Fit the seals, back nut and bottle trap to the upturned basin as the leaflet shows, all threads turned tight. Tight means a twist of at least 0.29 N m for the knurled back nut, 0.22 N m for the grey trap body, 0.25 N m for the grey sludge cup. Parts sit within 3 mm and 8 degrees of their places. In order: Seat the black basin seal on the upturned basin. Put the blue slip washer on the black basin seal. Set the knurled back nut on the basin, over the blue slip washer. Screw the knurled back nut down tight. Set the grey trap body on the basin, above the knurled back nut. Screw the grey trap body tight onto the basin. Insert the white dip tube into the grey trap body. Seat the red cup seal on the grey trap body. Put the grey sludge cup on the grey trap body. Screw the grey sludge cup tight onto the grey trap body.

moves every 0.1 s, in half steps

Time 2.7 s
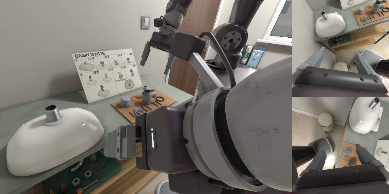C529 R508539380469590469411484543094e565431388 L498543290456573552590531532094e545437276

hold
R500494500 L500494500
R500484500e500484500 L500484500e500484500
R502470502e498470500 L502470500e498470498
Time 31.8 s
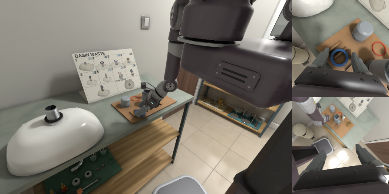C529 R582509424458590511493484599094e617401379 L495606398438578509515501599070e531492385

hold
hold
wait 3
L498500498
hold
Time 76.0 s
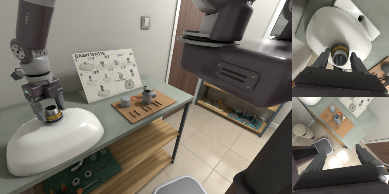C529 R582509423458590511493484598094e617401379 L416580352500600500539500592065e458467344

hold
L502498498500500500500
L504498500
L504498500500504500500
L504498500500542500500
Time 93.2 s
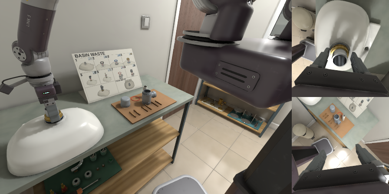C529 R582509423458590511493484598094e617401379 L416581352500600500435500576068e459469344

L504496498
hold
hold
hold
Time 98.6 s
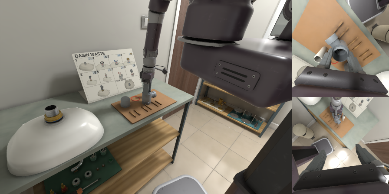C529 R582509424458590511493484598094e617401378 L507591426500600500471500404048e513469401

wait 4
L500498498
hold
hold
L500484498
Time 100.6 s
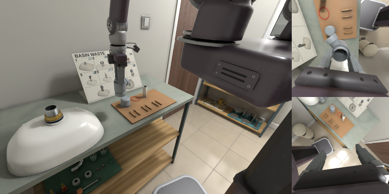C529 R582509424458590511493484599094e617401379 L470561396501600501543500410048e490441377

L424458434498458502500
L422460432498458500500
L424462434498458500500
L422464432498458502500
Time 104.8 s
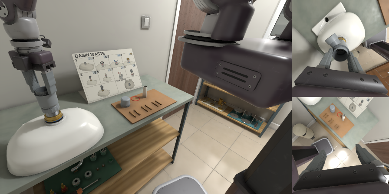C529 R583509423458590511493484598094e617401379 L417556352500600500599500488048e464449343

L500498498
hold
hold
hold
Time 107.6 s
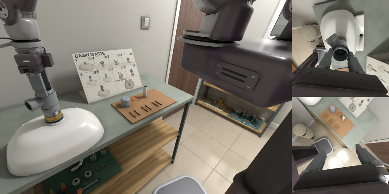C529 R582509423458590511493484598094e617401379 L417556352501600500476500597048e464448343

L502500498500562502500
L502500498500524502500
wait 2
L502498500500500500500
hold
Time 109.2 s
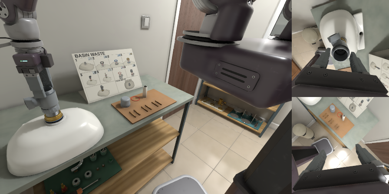C529 R582509423458590511493484598094e617401379 L417556352500600500466500594062e464448343

L502496498500388500500
L502494498500392500500
L502494500500392500500
L502496500500390500500
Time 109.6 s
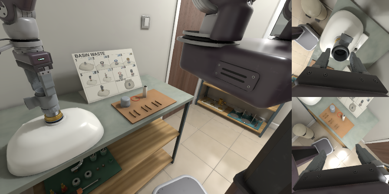C529 R582509423458590511493484598094e617401379 L417555351500600500407500538062e464448343

L502498500500390500500
L502498500500390500500
L502498500502390500500
L502498500502390500500
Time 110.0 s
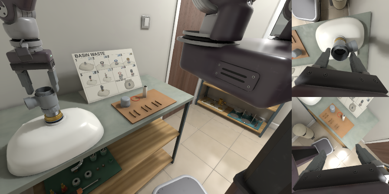C529 R582509423458590511493484598094e617401379 L416555352500600500410500456062e464448343

L502498500500390500500
L502498500500392500500
L502498500500390500500
L504498498500390500500
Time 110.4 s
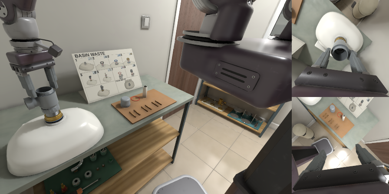C529 R582509423458590511493484598094e617401379 L416556352500600500472500404062e464448343

L504498498502390500500
L502498498502390502500
L502496500500390500500
L504496500500392500500
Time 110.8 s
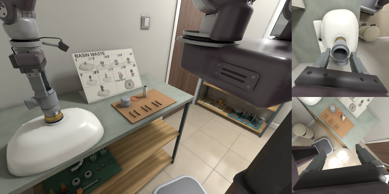C529 R582509423458590511493484598094e617401379 L416555351500600500552500415062e464448343

L502498500502392500500
L502498500502390500500
L502498500500390500500
L502498500500390500500
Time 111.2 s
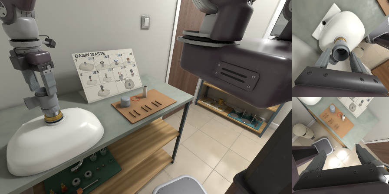C529 R582509423458590511493484598094e617401379 L416556352501600500598499480062e464448343

L504498500500388502500
L504498500500390502500
L502498500502390500500
L502496498502390500500
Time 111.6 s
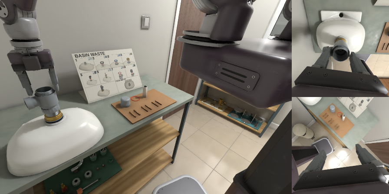C529 R582509423458590511493484598094e617401379 L416556352500600500580500560062e464448343

L502496498500392500500
L502498500500428500500
L502498500500472500500
L504498500
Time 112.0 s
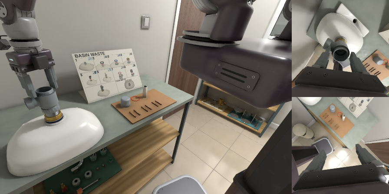C529 R582509423458590511493484598094e617401379 L416556352500600500539500592062e464448343

hold
hold
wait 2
L504496500
hold
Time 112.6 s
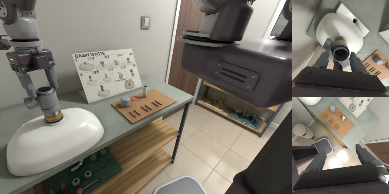C529 R582509423458590511493484598094e617401379 L417555352500600500539500592062e464448343

L504498500
hold
hold
L502498500500498500478
hold
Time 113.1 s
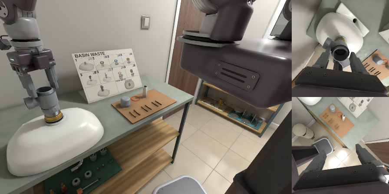C529 R582509423458590511493484598094e617401379 L417556352500600500538500592048e464448343

hold
hold
L502498500500518502500
L502498500500560502490
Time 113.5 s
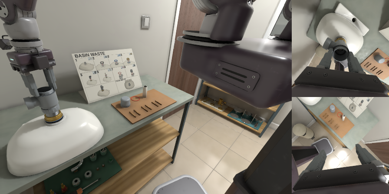C529 R582509423458590511493484598094e617401379 L417556352500600500548500587048e464448343

L502498500500596500500
L502498500498608500500
L502498500498608500500
L502498500500610502500
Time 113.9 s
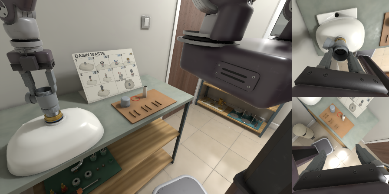C529 R582509423458590511493484598094e617401379 L417556352501600500597499525048e464448343

L502498500500610502500
L502498500498610502500
L502498500498610502500
L502498500500610502500
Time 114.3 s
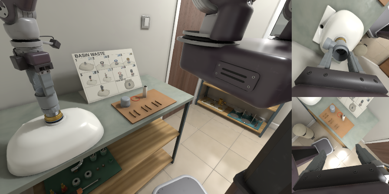C529 R582509423458590511493484598094e617401379 L417556352500600500584500445048e464448343

L502498500500610500500
L502498500500610500500
L502498500500612502500
L502498500500610502500
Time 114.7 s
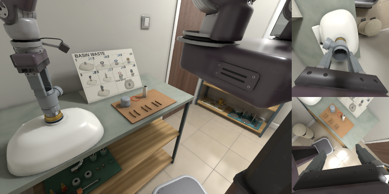C529 R582509423458590511493484598094e617401379 L417556352500600500515500401048e464448343

L502498500500608500500
L502498500500608500500
L502498500498610500500
L502498500498612500500
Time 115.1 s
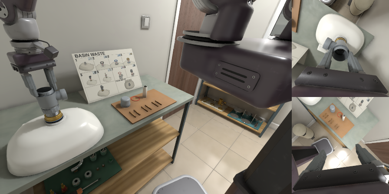C529 R582509423458590511493484598094e617401379 L417556352501600500438501421048e464448343

L502498500498612502500
L502498500498610502500
L502498500498608502500
L502498500498610502500
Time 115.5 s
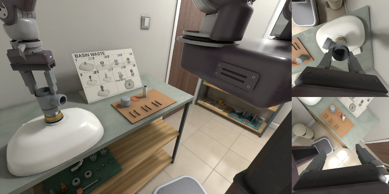C529 R582509423458590511493484598094e617401379 L417556352501600500400501493048e464448343

L502498500498612502500
L502498500500612502500
L502498500500610502500
L502498500500610502500
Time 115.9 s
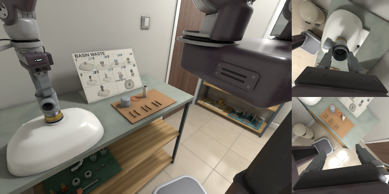C529 R582509423458590511493484598094e617401379 L417556352501600500428501569048e464449343

L502498500500608502500
L502498500500610502500
L502498500500594502500
L502498500500550502500
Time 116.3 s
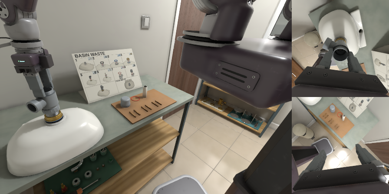C529 R582509423458590511493484598094e617401379 L417556352500600500492500600048e464448343

L502498500500514500500
hold
hold
L502498500500500500514
hold
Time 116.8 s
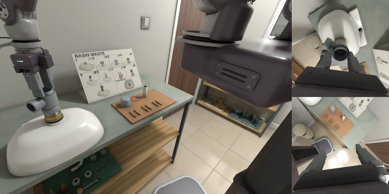C529 R582509423458590511493484598094e617401379 L417556352500600500494500600048e464449343

hold
hold
L504498498500482500500
L504496498502440500500
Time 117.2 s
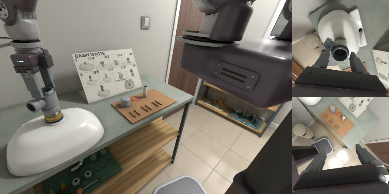C529 R582509423458590511493484598094e617401379 L417556352500600500489500599062e464449343

L504496500502406500500
L502496500500392500500
L502496500500390500500
L502496500500390500500
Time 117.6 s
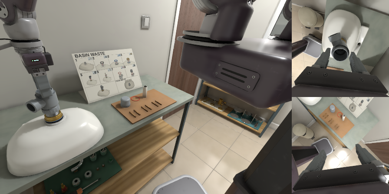C529 R582509423458590511493484598094e617401379 L417556352500600500423500564062e464448343

L502498500500390500500
L502498500500390500500
L502498500500390500500
L502498498500390500500
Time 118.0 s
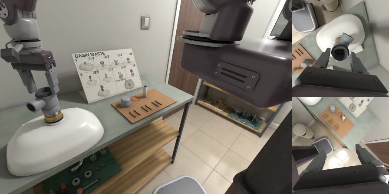C529 R582509423458590511493484598094e617401379 L416556352500600500401500486062e464448343

L502498498502390500500
L502498500502390500500
L504496500500390500500
L504496500500390500500
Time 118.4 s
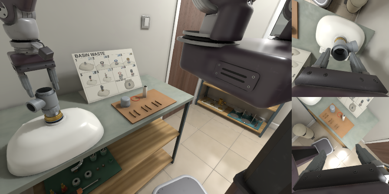C529 R582509423458590511493484598094e617401379 L416556352500600500443500418062e464448343

L502498500500390500500
L502498500500392500500
L502498500502390500500
L502498498502390502500
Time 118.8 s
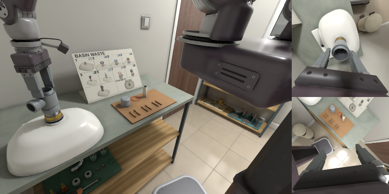C529 R582509423458590511493484598094e617401379 L416556352500600500523500403062e464449343

L502498498500390500500
L504496500500390500500
L504498500500390500500
L502498500502390500500
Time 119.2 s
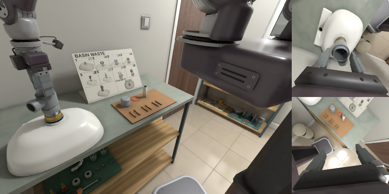C529 R582509423458590511493484598094e617401379 L417556352500600500587499451062e464448343

L502498500502388502500
L502498500500390502500
L504496500500390500500
L502496500502392500500
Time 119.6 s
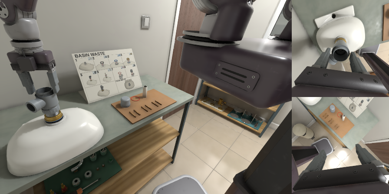C529 R582509423458590511493484598094e617401379 L417556352500600500595500532062e464448343

L502498498502390500500
L502498498500390500500
L502498500500408500500
L504498500500450500500
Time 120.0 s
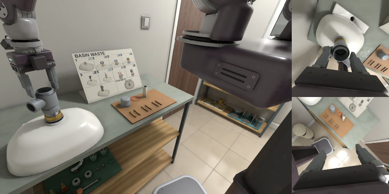C529 R582509423458590511493484598094e617401379 L416556352500600500545500589062e464448343

L504498500
hold
hold
L502498500500500500478
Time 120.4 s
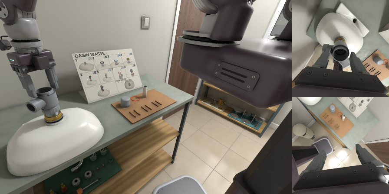C529 R582509423458590511493484598094e617401379 L417556352500600500539500592062e464448343

hold
hold
hold
L502496498500518502491
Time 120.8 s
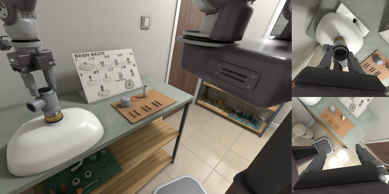C529 R582509423458590511493484598094e617401379 L416556352500600500540500591048e464449343

L502498498500560502500
L502498500500596500500
L502498498498608500500
L502498498498610500500
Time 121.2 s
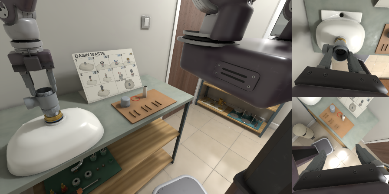C529 R582509423458590511493484598094e617401379 L417556352501600500590499544048e464449343

L502498498498610502500
L502498498500610502500
L502498498500610502500
L500498498498612502500
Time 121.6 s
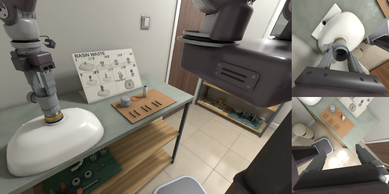C529 R582509423458590511493484598094e617401379 L417556352501600501593499464048e464449343

L500498498498612502500
L500498498500610502500
L500498498500610502500
L500498498500610502500
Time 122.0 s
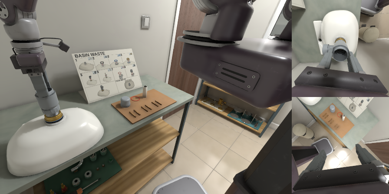C529 R582509423458590511493484598094e617401379 L417556352501600500535500406048e464449343

L500498498500610502500
L500498500500610502500
L500498500500612502500
L500498500500610502500
